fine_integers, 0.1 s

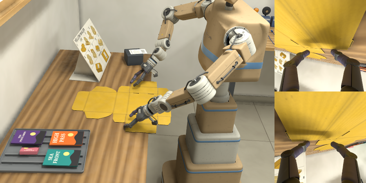R 455 -225 24, 67 31 -68, -19 95 24, 59, tips 0 -38 146, 0 38 146. L 503 180 24, 58 -46 -68, 41 88 -25, 60, tips 0 38 146, 0 -38 147. Base. Camera 597 1700 1048, -7 -87 -49, -100 7 3
45468,-22521,2428,-1080,23434,3856,5933,0,-3805,14585,0,3788,14645,50297,17959,2445,3932,23367,-5061,5954,0,3830,14580,0,-3783,14674,0,0,0

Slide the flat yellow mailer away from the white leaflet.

45805,-22496,3776,-1034,23477,3951,5967,0,-3886,14605,0,3846,14670,50035,17591,3683,3999,23426,-5183,6044,0,3931,14680,0,-3769,14696,8,-1,0
